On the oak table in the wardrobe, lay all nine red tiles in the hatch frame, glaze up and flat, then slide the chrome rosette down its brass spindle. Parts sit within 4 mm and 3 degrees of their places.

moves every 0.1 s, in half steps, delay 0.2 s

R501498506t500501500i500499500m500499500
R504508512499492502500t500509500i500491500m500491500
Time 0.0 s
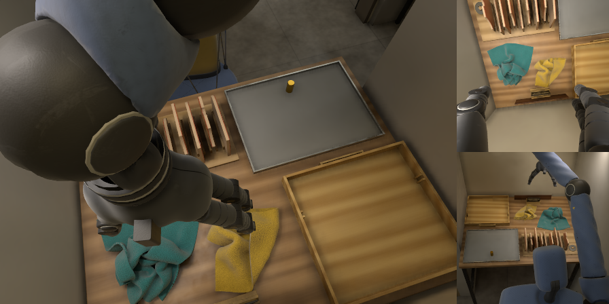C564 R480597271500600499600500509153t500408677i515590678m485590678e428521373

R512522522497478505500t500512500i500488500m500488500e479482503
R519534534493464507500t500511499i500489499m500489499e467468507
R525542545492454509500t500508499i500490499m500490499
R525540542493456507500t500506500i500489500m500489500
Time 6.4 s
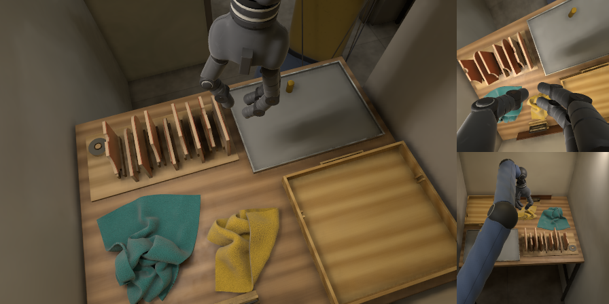C564 R501608326489599497599510487015t500481676i515518678m485518678e501512442

R499502504500498500500
R495510508
R491518511500496500500
R490524512500492500500
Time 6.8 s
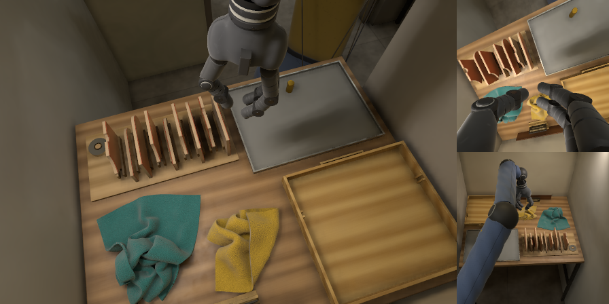C564 R501609327489599497599510487015t500481676i515518678m485518678e501512442

R486528515498492499500e457518503
R484532518498490499500e445522507
R483538522498488499500e443522511
R485540523497488498500e439524513
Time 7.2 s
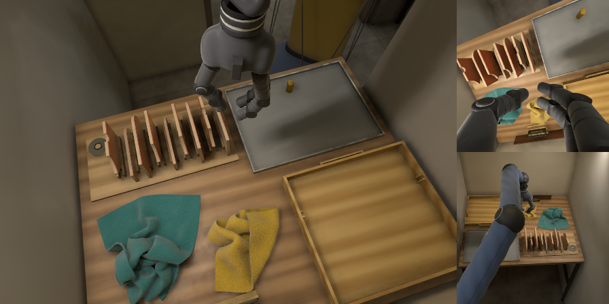C564 R497615329490599496599510492015t500481676i515518678m485518678e494514444

R486540525494488498500e434526517
R488538526494486498500e432526520
R490538527492486497500e428530522
R492534526492486497500e426532526
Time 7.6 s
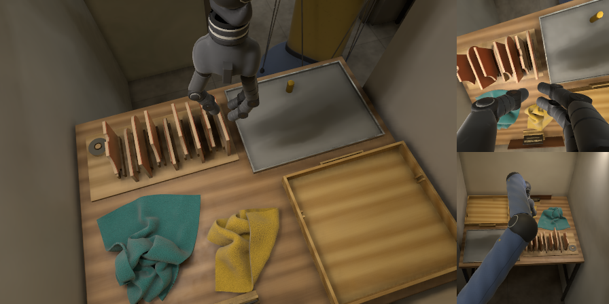C564 R494625334491599492600509502015t500481676i515518678m485518678e480517448

R494532527489484498500e426534528
R497526527488486497500e427534531
R499522528488486497500e430534533
R501518524487486498500e433534533
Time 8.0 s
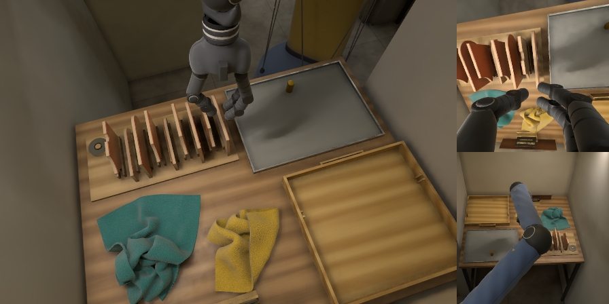C564 R491632340494599484599508513015t500481676i515518678m485518678e464522455

R504514524487488498500e437536535
R504508524488490497500e441534536
R504504524488490497500e445534533
R504498519487492498500e450530532
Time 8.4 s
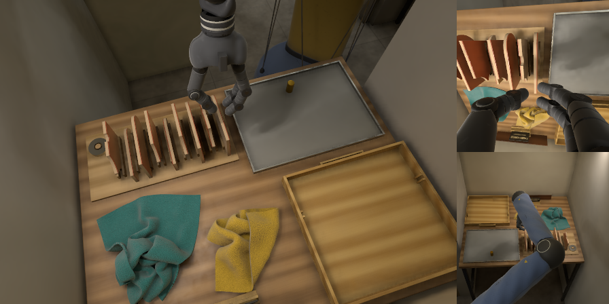C564 R491636345497597474597508521015t500481676i515518678m485518678e450528463

R502498518488494500500e459526530
R503498517491494499500e465526525
R504498512491494499500e470524521
R503496509493496500500e477518516
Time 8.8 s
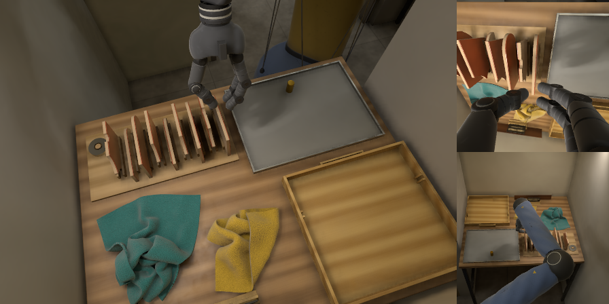C564 R491637349500594466596510526015t500481676i515518678m485518678e440534471

R503496507496498499500
hold
hold
hold
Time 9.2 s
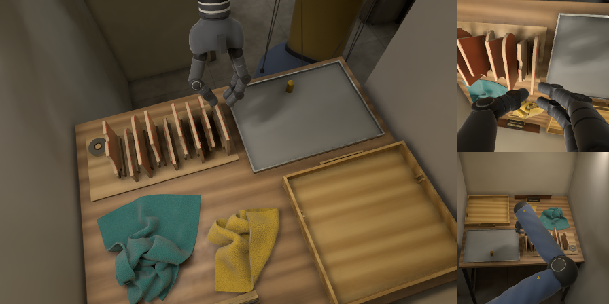C564 R491636350501592461595510528015t500481676i515518678m485518678e435536475

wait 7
R504496501
hold
hold
hold
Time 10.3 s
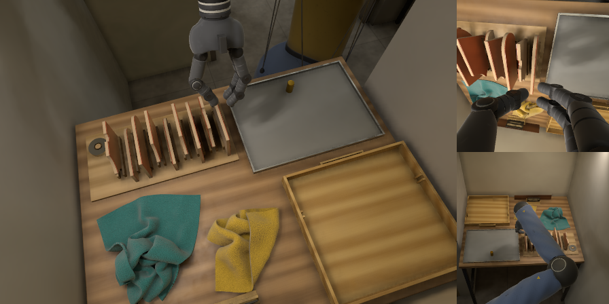C564 R492636350501592462595510528015t500481676i515518678m485518678e435536475

R499518502
R496540502499500502500
R494552501
R496552502
R498542503
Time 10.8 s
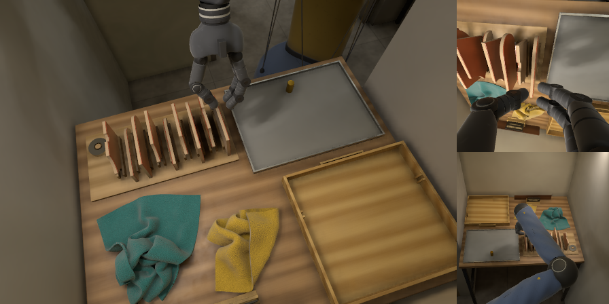C564 R491641350501592461595511528015t500481676i515518678m485518678e434539474

R501532503e496518495
R502526501
R502524501
R502522501
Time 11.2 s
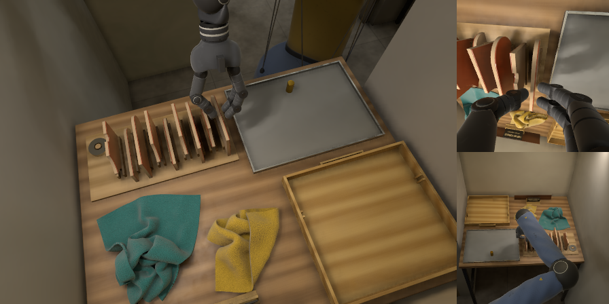C564 R490651350501592461595511528015t500481676i515518678m485518678e432544473

R502516501
R503508499
hold
hold
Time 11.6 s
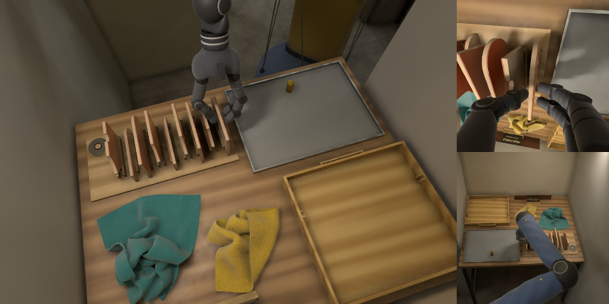C564 R490656350501592461595511528015t500481676i515518678m485518678e432547472

hold
Rt500504500i500495500m500495500
hold
Rt500504500i500495500m500495500
Rt500504500i500495500m500495500
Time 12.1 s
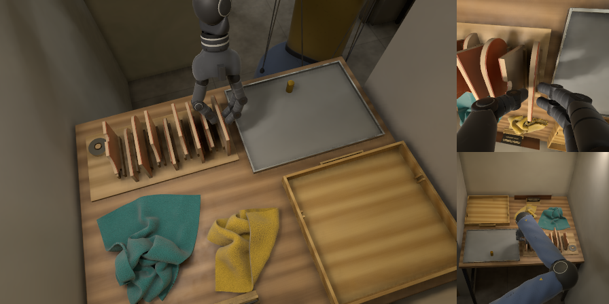C564 R490656350501592461595511528014t500481676i515517678m485517678e432548472

Rt500499500i500500499m500495500
Rt500503499i500497499m500498499
Rt500511495i500492496m500493496
Rt500519492i500487495m500489495
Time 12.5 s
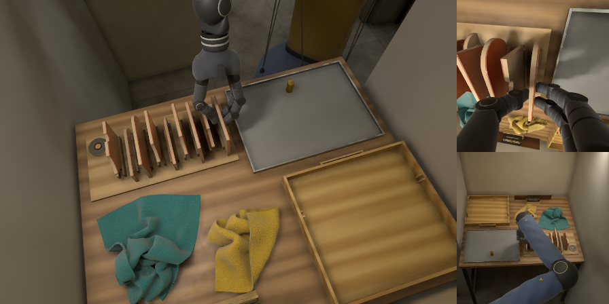C564 R490656350501592461595511528007t500484677i515513679m485512679e432548472

Rt500519491i500486494m500487494
R503496502i500485494m500486494
hold
R502496501
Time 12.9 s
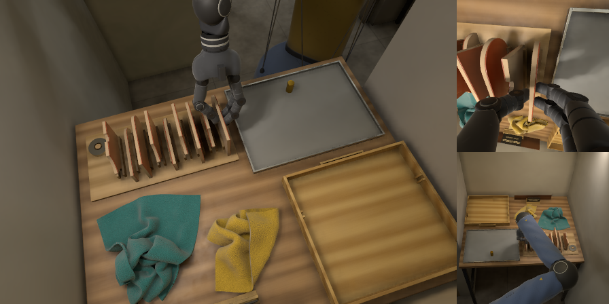C564 R490657350501592461595511528004t500486676i515513678m485512678e432548472

R502486501
R502468501
R509444501
R519424503501500498500e510464507
